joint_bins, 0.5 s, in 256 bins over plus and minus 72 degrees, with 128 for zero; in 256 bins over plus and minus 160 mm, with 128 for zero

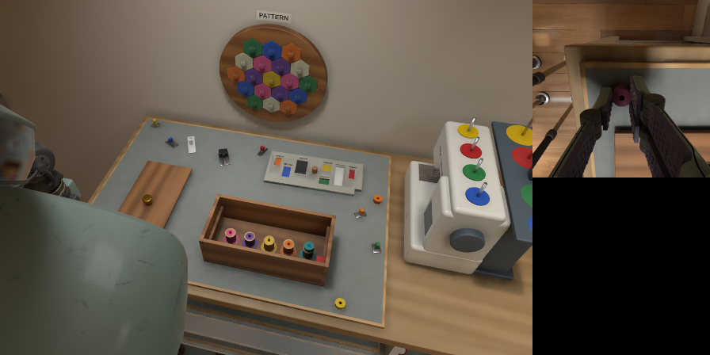R joints -117 87 85 137 -91 -95 70, 443 251 37, 1 1 -100, 100 0 1, 18. Torso joints 603. Base. Camera 70 -277 788, 64 15 -76, 23 -97 0

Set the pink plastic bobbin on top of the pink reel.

141 136 115 131 112 125 110 22 130 128 128 128
